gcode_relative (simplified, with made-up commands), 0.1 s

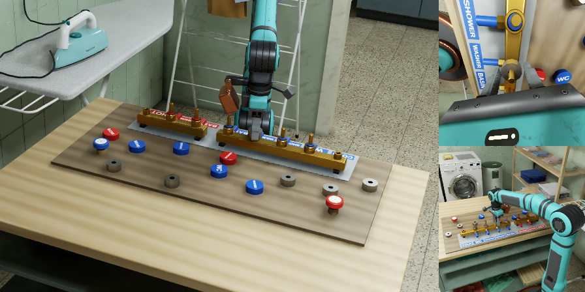R 559 244 82, 0 0 -100, 90 44 0, 49. Base. Camera 2171 1005 1004, -77 -42 -48, -50 86 6

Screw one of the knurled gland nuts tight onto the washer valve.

G91 G1 X-0.1 Y0.6 Z-0.4 A-0.1 B0.2 C12.1 S49.2
